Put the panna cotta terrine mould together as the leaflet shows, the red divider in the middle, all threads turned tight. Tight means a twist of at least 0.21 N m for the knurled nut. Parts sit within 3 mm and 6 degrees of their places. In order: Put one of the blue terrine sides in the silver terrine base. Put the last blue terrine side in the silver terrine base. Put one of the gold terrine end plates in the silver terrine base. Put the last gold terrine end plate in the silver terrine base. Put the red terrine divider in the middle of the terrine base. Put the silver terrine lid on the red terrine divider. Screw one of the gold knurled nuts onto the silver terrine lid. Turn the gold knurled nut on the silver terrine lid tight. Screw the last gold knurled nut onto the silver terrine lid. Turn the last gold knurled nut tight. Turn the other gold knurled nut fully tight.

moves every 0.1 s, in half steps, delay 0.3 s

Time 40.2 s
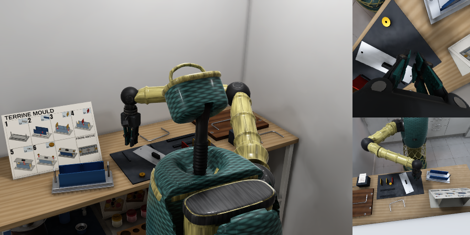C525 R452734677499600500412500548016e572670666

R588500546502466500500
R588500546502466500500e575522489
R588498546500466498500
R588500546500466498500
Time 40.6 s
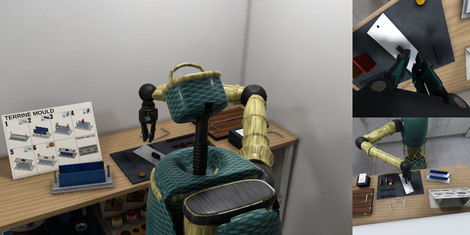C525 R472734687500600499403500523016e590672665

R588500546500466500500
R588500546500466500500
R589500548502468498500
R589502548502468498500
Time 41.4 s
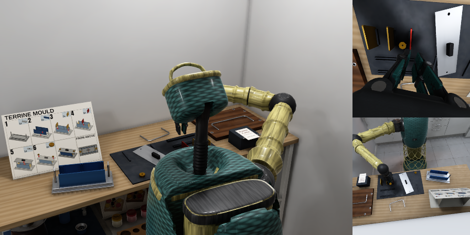C525 R512734708500600500404500471016e621679657

R521516510500492500500
R507514505500496500500
R500510502
R498506498
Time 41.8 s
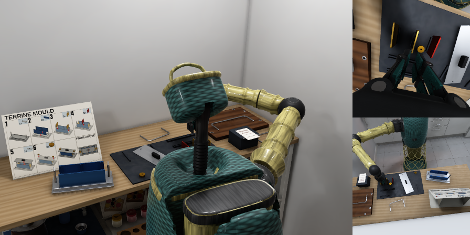C525 R526736715500600500411500454016e629683654

hold
hold
hold
hold
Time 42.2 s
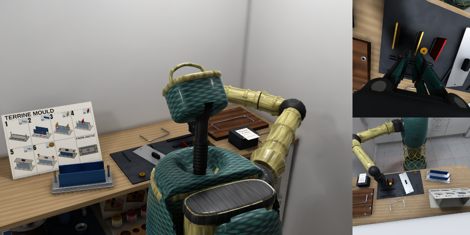C525 R527739716500600500412500453016e630684654

hold
hold
R498500498
R496500499
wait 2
R500498498
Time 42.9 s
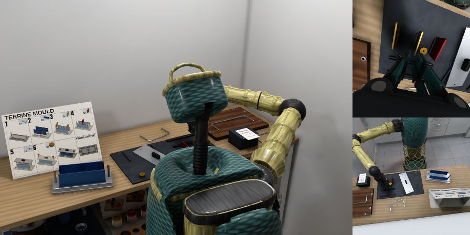C525 R527739716500600500412500453016e630684654

R499498496500500500514
R503502487
R507508476
R512518461
R512528452
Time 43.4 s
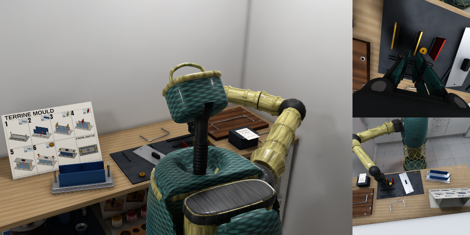C525 R527739715500600500412500453022e630684654

R509534467
R503536487
R500532498
R500524500
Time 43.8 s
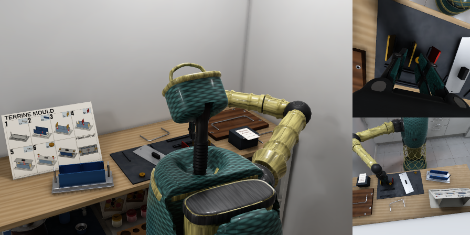C525 R529744707500600500412500453030e635685651

R500514498
R498506498
R498502500
hold
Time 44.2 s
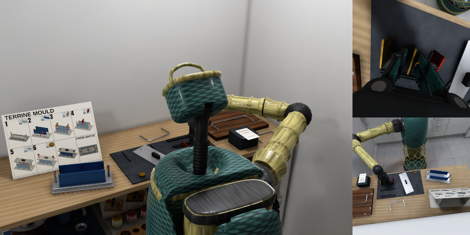C525 R530750707500600500412500453030e636687651

R500500498
hold
hold
hold
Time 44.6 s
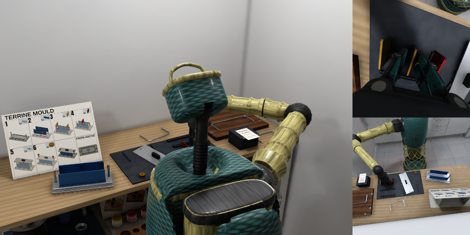C525 R529751707500600500412500453030e636688651

R498498500500500500470
hold
hold
R500500498
hold
